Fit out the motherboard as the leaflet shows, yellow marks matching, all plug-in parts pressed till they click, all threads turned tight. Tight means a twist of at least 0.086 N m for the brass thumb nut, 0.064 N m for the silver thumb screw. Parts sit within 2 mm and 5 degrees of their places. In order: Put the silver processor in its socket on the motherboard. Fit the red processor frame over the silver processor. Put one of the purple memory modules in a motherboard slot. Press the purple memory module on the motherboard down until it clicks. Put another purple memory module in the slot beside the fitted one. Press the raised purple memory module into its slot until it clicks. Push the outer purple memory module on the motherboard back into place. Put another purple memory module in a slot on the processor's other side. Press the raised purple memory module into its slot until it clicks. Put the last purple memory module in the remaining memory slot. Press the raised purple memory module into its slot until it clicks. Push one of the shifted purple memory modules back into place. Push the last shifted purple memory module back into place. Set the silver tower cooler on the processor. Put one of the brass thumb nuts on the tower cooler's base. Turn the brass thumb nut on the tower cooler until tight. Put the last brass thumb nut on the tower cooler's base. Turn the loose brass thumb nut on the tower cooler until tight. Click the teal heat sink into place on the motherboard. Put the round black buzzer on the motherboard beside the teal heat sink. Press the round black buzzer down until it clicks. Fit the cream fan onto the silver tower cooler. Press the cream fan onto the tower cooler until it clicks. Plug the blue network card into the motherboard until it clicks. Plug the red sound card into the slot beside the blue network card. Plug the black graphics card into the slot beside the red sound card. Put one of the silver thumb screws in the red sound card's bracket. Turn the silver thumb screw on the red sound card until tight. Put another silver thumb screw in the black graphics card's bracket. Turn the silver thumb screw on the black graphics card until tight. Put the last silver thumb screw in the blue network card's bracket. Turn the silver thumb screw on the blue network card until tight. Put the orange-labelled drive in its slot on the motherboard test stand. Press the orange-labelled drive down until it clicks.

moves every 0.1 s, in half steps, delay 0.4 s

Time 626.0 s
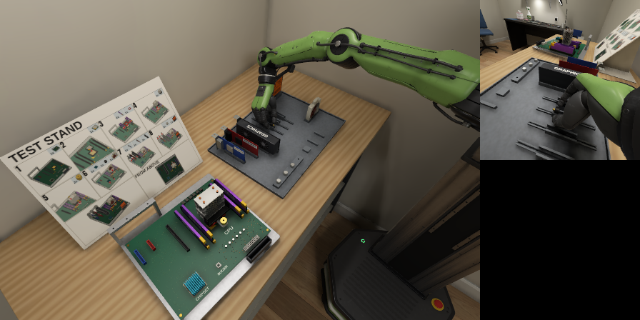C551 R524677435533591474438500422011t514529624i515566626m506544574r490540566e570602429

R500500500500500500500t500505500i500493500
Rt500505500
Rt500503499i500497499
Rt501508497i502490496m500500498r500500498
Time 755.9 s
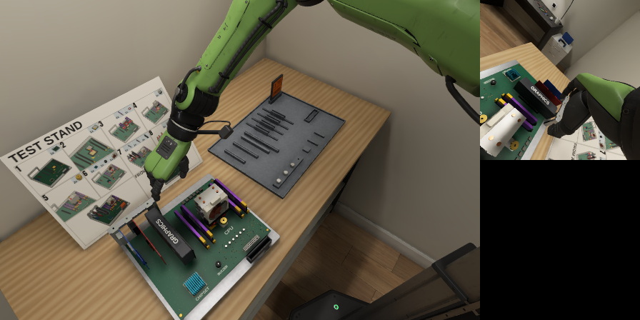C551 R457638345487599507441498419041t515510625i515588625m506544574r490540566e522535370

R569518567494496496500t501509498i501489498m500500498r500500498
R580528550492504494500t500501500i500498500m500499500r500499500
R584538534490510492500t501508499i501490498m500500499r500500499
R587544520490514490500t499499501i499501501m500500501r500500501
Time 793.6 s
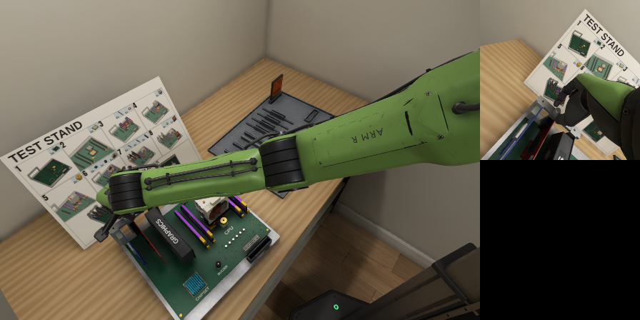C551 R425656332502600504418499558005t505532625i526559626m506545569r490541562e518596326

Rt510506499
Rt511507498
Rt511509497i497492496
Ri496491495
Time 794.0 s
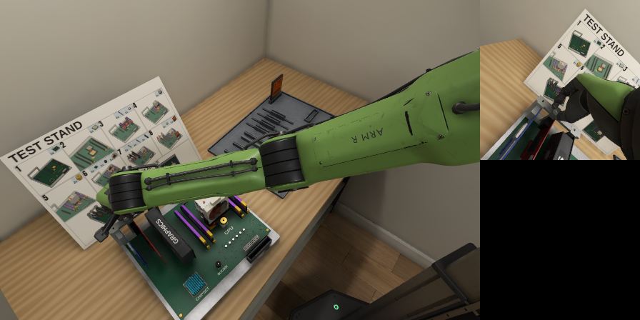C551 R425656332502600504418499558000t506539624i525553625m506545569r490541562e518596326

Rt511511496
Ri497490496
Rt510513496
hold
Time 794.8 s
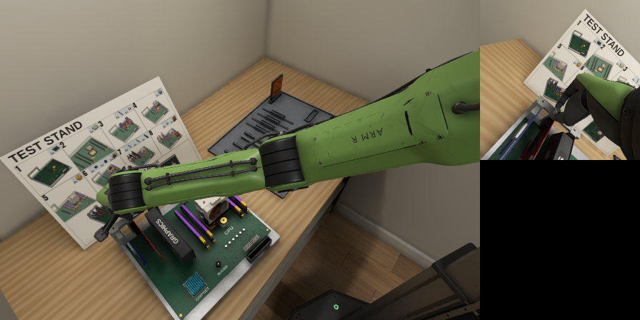C551 R425656332502600504418499558002t512534624i517557626m506545569r490541562e518596326

Rt491501500i509499500
Rt488505500i511496500
Rt491507499i508494499
Rt498508499i502493499
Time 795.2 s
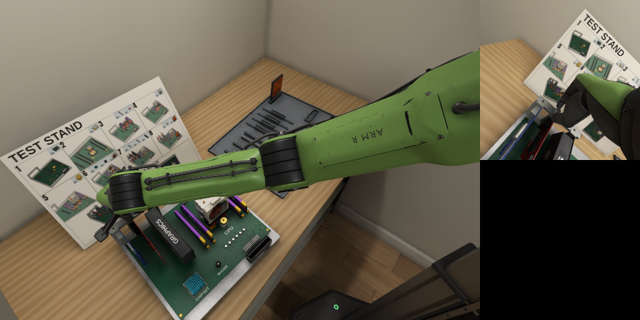C551 R425656332502600504418499558007t516530625i515561626m506545569r490541562e518596326

Rt506510499i496490498
Rt510511498i494488496
Rt511507499i495492497
hold
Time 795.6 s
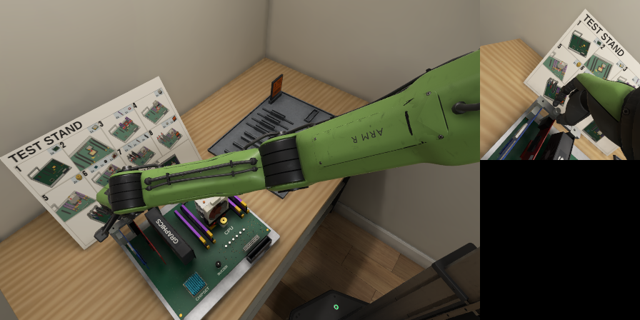C551 R425656332502600504418499558002t504534625i527558626m506545569r490541562e518596326

Rt511507499
Rt511508498
Rt511509497i496491496
Rt511510496
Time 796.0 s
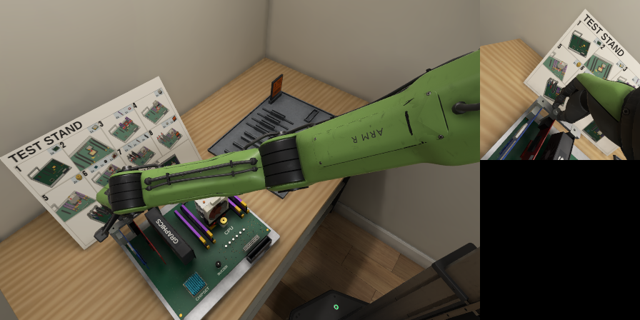C551 R425656332502600504418499558000t506538624i524554625m506545569r490541562e518596326

Rt510510496i496490495
Rt510512496
hold
Rt503499500i499501500
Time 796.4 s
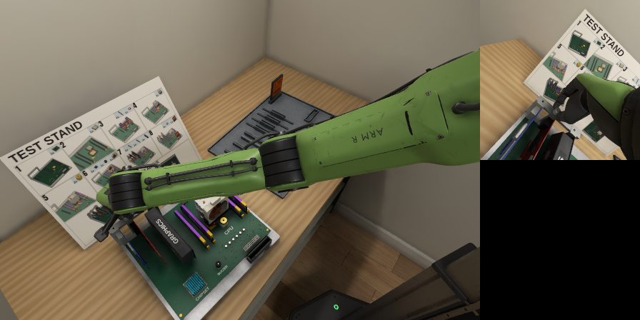C551 R425656332502600504418499558000t509537624i522555626m506545569r490541562e518596326

Rt502496500i499503500
Rt501495500i499504500
Rt498497500i502503500
Rt493500500i507501500
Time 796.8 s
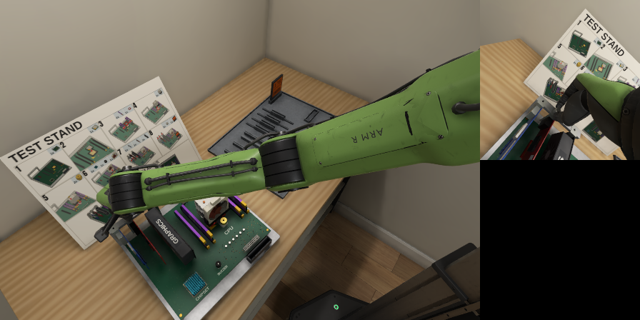C551 R425656332502600504418499558002t515534625i516558625m506545569r490541562e518596326

Rt489504500i511497500
Rt489506500i510495500
Rt495507500i505494500
Rt503509499i498491498
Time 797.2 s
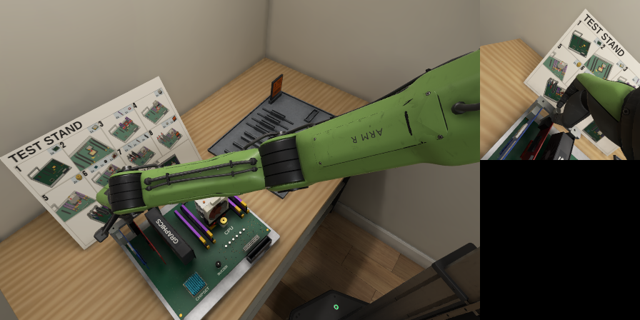C551 R425656332502600504418499558008t516530625i516561625m506545569r490541562e518596326

Rt509511498i494488497
Rt510511497i494488496
Rt510506499i496493498
Ri496493497
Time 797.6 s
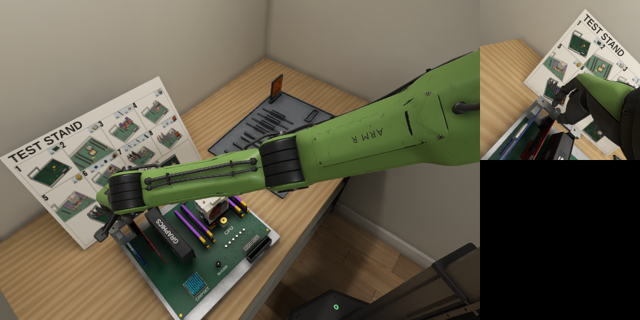C551 R425656332502600504418499558001t503535625i528557626m506545569r490541562e518596326

Rt511508498
Rt511509497i497491496
Rt511510496i497490495
Ri496490495
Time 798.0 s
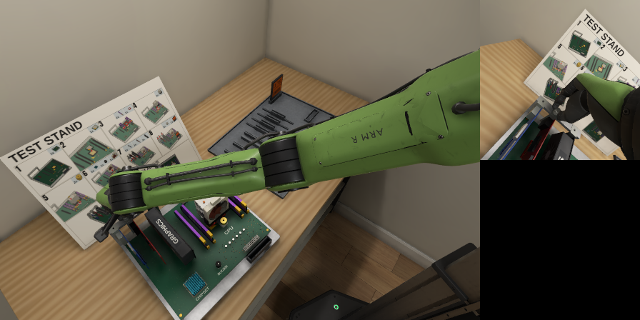C551 R425656332502600504418499558000t506538624i524553626m506545569r490541562e518596326

Rt510512496
hold
hold
Rt504498500i499503500
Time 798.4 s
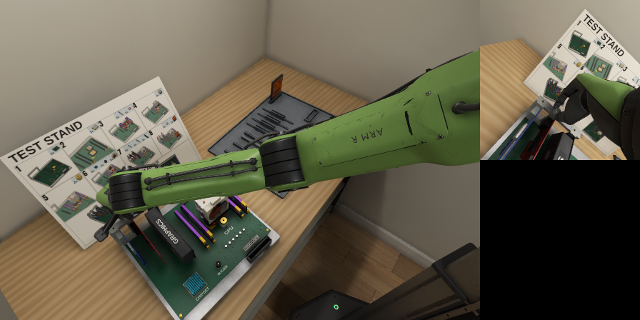C551 R425656332502600504418499558000t509536624i521555626m506545569r490541562e518596326

Rt503495500i498505500
Rt501496500i500505500
Rt496498500i505502500
Rt490502500i509498500
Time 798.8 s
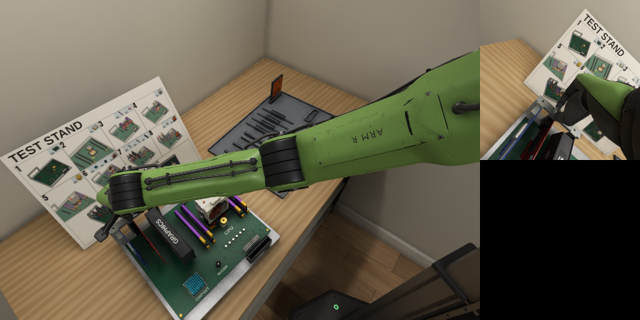C551 R425656332502600504418499558002t513534625i517557626m506545569r490541562e518596326

Rt488505500i510495500
Rt492507500i507494500
Rt500508499i501493499
Rt507511498i496489497
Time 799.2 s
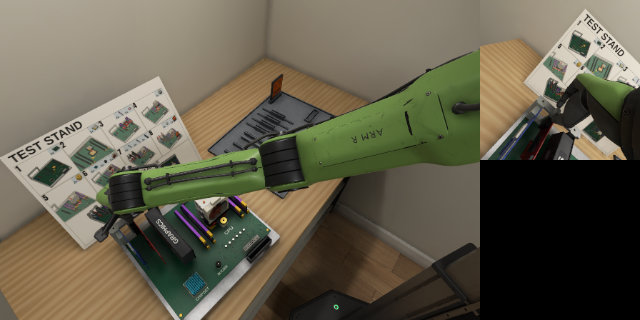C551 R425656332502600504418499558009t515530625i517562626m506545569r490541562e518596326

Rt510512498i494488496
Rt511507499i496492498
Ri496493497
hold
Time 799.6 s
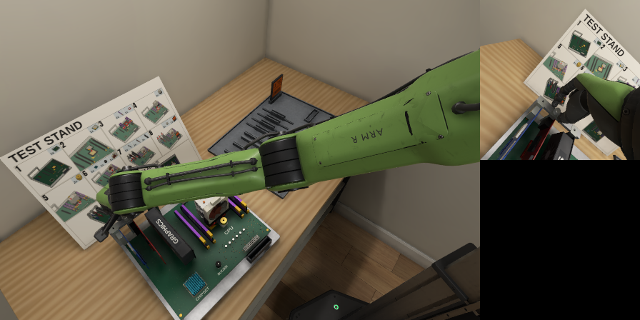C551 R425656332502600504418499558000t504536625i527555625m506545569r490541562e518596326

Rt510508497i496491496
Rt510510497i496491496
Rt511511496
Ri497490496
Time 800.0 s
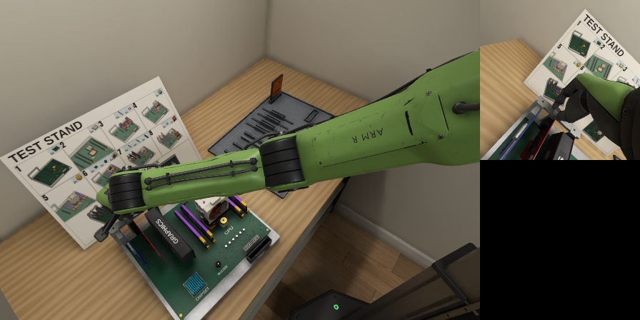C551 R425656332502600504418499558000t507538625i524554626m506545569r490541562e518596326

hold
hold
Rt504499500i498501500
Rt504496500i499504500
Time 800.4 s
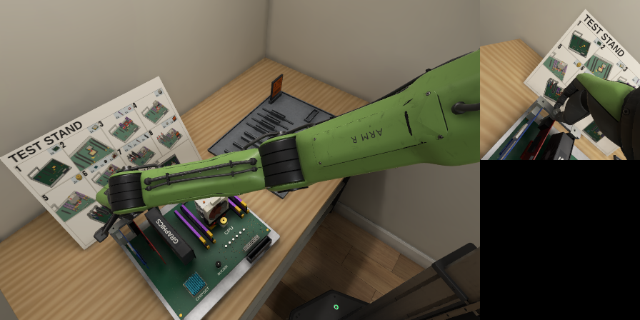C551 R425656332502600504418499558000t509535625i520556626m506545569r490541562e518596326

Rt503496499i500505499
Rt498498499i503503499
Rt492500500i508501500
Rt488504500i510497500
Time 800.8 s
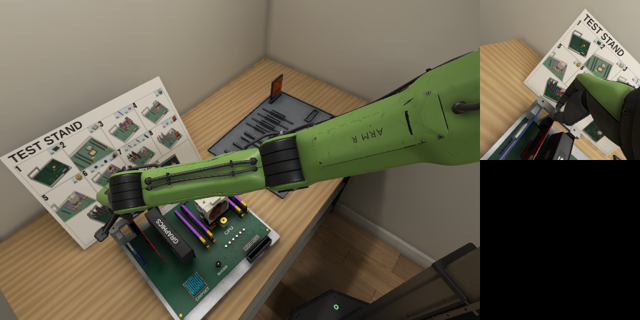C551 R425656332502600504418499558003t513534625i516558626m506545569r490541562e518596326

Rt489506500i509494500
Rt496507500i503493500
Rt505510499i498490498
Rt510512498i494488496
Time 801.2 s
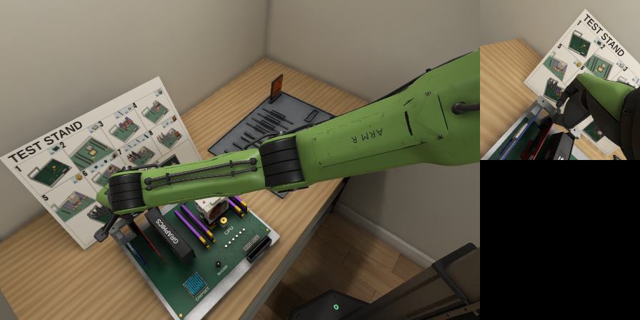C551 R425656332502600504418499558008t513530624i519562625m506545569r490541562e518596326

Rt511507499i495492497
Rt510506499
Rt510507498
Rt510508498i496492497
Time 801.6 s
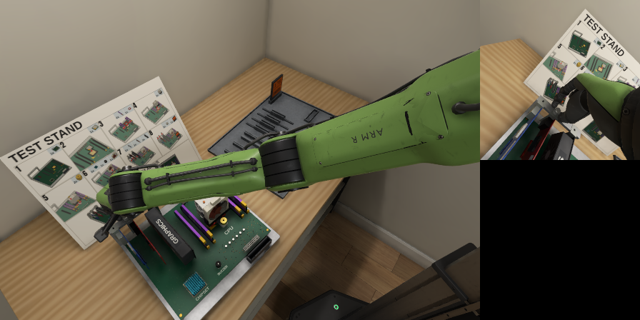C551 R425656332502600504418499558000t505538624i527554625m506545569r490541562e518596326

Rt511509497i496491496
Ri496491496
Rt511511496i497490496
Rt510512496i497489496
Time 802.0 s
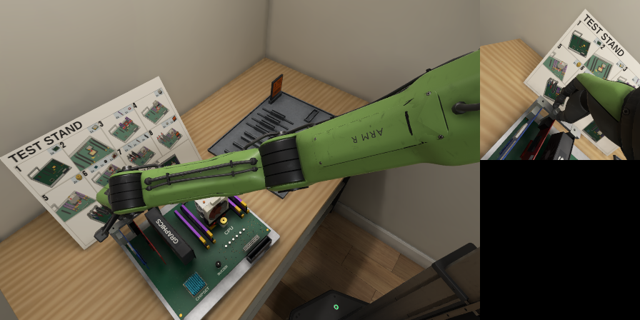C551 R425656332502600504418499558000t507537625i524554625m506545569r490541562e518596326

hold
Rt505500500i498501500
Rt503497500i500503500
Rt502496499i499505499
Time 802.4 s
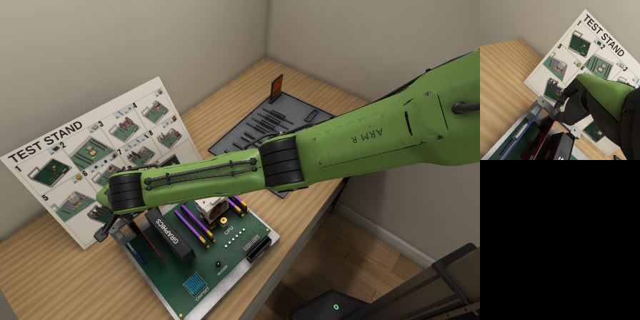C551 R425656332502600504418499558001t510535625i519556626m506545569r490541562e518596326

Rt500497499i502504499
Rt494499500i506502500
Rt490503500i510498500
Rt489506500i510494500
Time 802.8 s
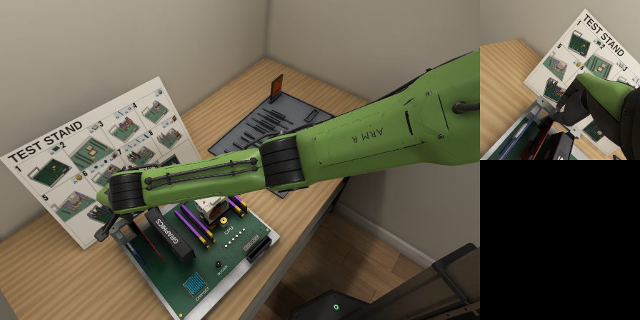C551 R425656332502600504418499558005t515532625i516559626m506545569r490541562e518596326

Rt494507500i506493500
Rt501508500i499492499
Rt508511499i495489497
Rt510511498i494488496
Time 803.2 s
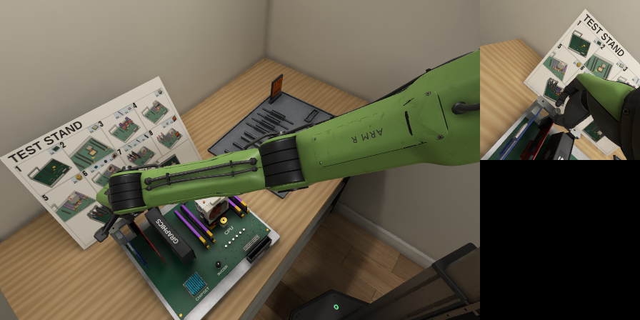C551 R425656332502600504418499558008t510530624i522562625m506545569r490541562e518596326

Rt511507499i496492498
Rt510507498i496492497
Rt510507498
Rt510509497i496492496
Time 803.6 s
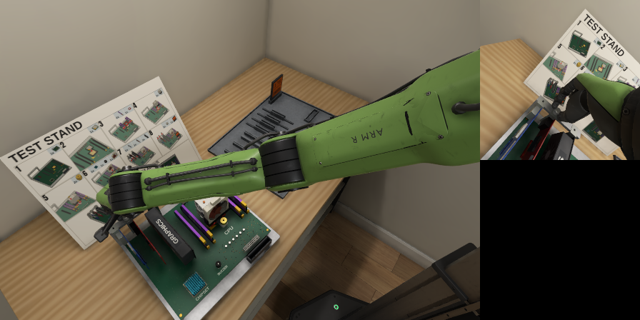C551 R425656332502600504418499558000t506538625i526553625m506545569r490541562e518596326

Rt511510497i496491496
Rt511511496
Rt511512496i497490496
hold
